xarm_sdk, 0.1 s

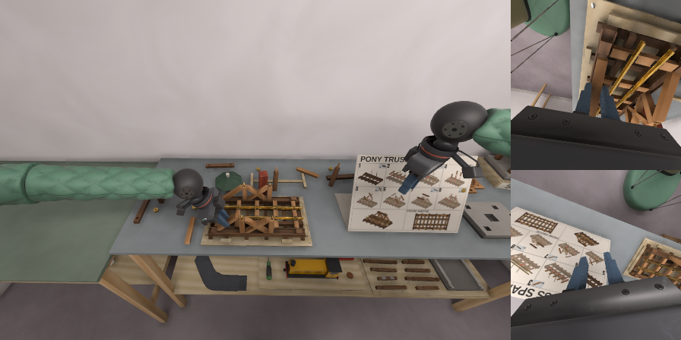R 541 -428 1162, 0 0 -100, -54 84 0, 30. L 529 114 985, 0 -43 -90, 100 1 0, 17. Base. Head 1 43. Camera 144 0 1594, 73 2 -69, 3 -100 0
right.set_servo_cartesian([541.5, -427.7, 1162.4, -180.0, -0.3, -147.1])
right.set_gripper_position(229)
left.set_servo_cartesian([528.9, 114.0, 985.0, -179.8, 25.6, 90.6])
left.set_gripper_position(131)
base.move(0.0, 0.0, 0.0)
head.move(1.4, 43.0)

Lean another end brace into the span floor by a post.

right.set_servo_cartesian([541.6, -427.7, 1162.3, -180.0, -0.3, -147.1])
left.set_servo_cartesian([527.0, 113.9, 978.9, -179.8, 25.6, 90.6])
left.set_gripper_position(0)
head.move(1.3, 42.9)
